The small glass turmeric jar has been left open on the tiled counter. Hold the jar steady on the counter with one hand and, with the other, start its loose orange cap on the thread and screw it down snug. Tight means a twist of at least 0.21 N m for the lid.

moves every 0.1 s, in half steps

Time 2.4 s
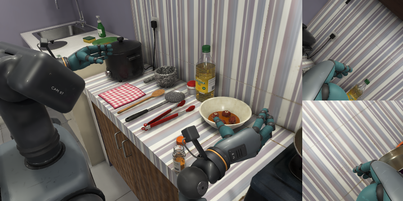C532 R547593362527507596593474476096t515488623i521606624m504606625r487607622l472604602e502655289 L447572448599506488487511401096t515512623i521394624m504394625r487393622l472396602e364627408

R499500497 L499498497
hold
Ri501500500r500489501l500498501
Ri502500500m501500500r500458494l502476507
Rm502500500r502436467l506446496
Rm502500500r503447447l507438468
Ri501500500r502475452l504460454
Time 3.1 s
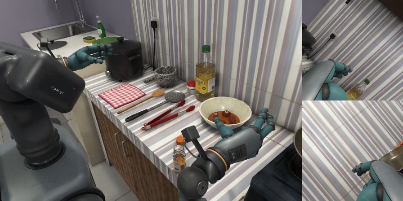C532 R547593362527507596593474476096t515488623i523606624m506606625r489544593l477552599e502655289 L447572448599506488487511401096t515512623i521394624m504394625r487393622l472396602e364627408

hold
Rl501500485
Rr500500498l501500497
Rr500500499l501500498
Li501500500r500511501l500502501
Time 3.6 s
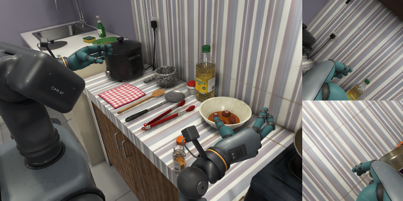C532 R547593362527507596593474476096t515488623i524605624m506606625r490540567l479539562e502655289 L447572448599506488487511401096t515512623i521394624m504394625r487393622l472396602e364627408

Rl500500498 Li502500500m501500500r500542494l502524507
Rl500500498 Lm502500500r502564467l506554496
Li502500500r503553448l507562468
Lr502526452l504540454
Ll502514464
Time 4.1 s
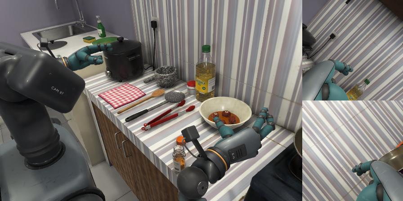C532 R547593362527507596593474476096t515488623i524605624m506606625r490540567l478539560e502655289 L447572448599506488487511401096t515512623i524395624m506394625r490460571l478462570e364627408

Lr500500492
Lr500499497l501500497
Ll501500498e508506505
Ll501500498e520514513
Le530522516
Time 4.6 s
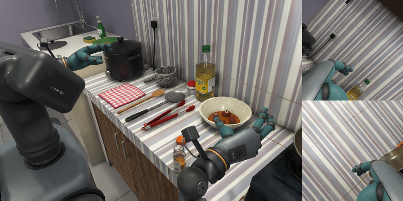C532 R547593362527507596593474476096t515488623i524605624m506606625r490540567l478539560e502655289 L447572448599506488487511401096t515512623i524395624m506394625r490460566l479462562e366629409

Ll500500498e535522520
Le536522518
Le538520519
Ll500499499e539520517
Le540518518
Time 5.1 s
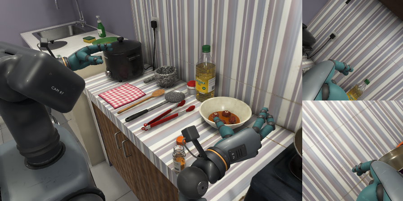C532 R547593362527507596593474476096t515488623i524605624m506606625r490540567l478539560e502655289 L447572448599506488487511401096t515512623i524395624m506394625r490460566l478461560e376635414

Le543516518
Le545514519
Le546512517
Le549510516
Le551508516
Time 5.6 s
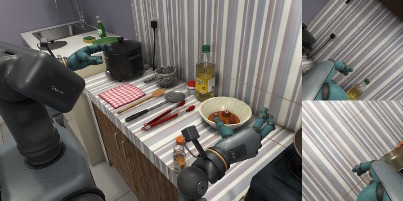C532 R547593362527507596593474475096t515488623i524605624m506606625r490540567l478539560e502655289 L447572448599506488487511401096t515512623i524395624m506394625r490460566l478461560e389638419

Le553506517
Le554502515
Le554500515
Rt500503501i500494501m500497500 L500500496t500497501i500506501m500503500e551498513
R498500499500498500500t500508501i500489501m500492500 L509502494501500503500t500492501i500511501m500508500
